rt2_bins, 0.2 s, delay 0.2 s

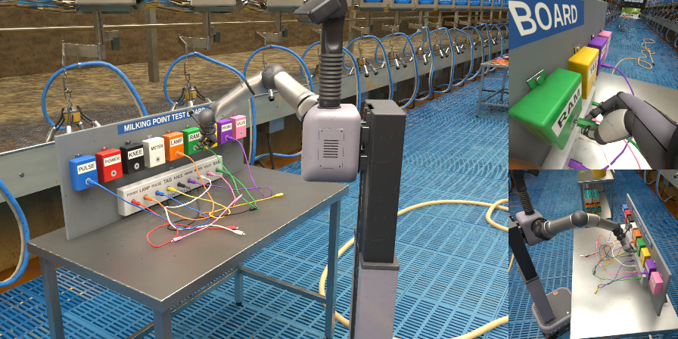R 539 -489 1006, 60 -23 -77, -57 -80 -20, 2, tips 10 30 104, 15 50 106, 5 38 52, -8 37 46. Base. Camera 120 1473 1530, 10 -95 -30, -99 -10 0

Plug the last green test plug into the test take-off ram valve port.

0 128 128 128 128 128 128 255 128 129 128 128 127 127 128 128 128 128 128 128 128 128 128
